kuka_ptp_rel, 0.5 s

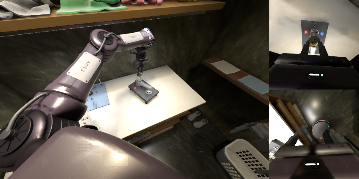R joints 158 67 -144 131 -84 24 -156, 356 -302 294, 0 0 -100, -87 -50 0, 110. L joints 103 18 -127 41 -77 32 4, 651 276 212, -1 0 -100, 95 -32 -1, 32. Torso joints 817. Base. Camera 124 36 684, 56 31 -77, 48 -88 0

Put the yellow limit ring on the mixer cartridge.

R: PTP_REL {A1 -0.12, A2 -0.12, A3 0.01, A4 -0.12, A5 0.09, A6 0.01, A7 -0.02}
L: PTP_REL {A1 -1.56, A2 0.13, A3 0.36, A4 -0.09, A5 1.32, A6 -0.88, A7 0.57}
L: GRIP(0.4)
